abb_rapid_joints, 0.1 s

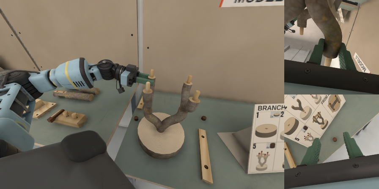R joints 94 62 -25 121 -117 100 41, 542 -375 325, 69 -3 -73, -5 -100 -1, 50. L joints 122 85 -86 116 -19 33 109, 516 271 321, 48 -87 -14, 88 48 0, 31. Torso joints 318. Base. Head 41 36. Camera 208 57 514, 61 53 -59, 66 -75 0
T_ROB_R: MoveAbsJ [94.5,62.1,-25.4,120.5,-116.8,100.1,41.1], vmax, fine, tool0;
T_ROB_R: g_MoveTo 50.1;
T_ROB_L: MoveAbsJ [122.4,85.1,-86.1,115.5,-18.7,32.6,108.9], vmax, fine, tool0;
T_ROB_L: g_MoveTo 31.1;
Set_torso [317.8];
Set_base [0.0,0.0,0.0];
Set_head [41.0,36.0];

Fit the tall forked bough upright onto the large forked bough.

T_ROB_R: g_MoveTo 50.6;
T_ROB_L: MoveAbsJ [121.7,85.1,-86.2,115.5,-17.9,32.4,107.6], vmax, fine, tool0;
T_ROB_L: g_MoveTo 1.0;
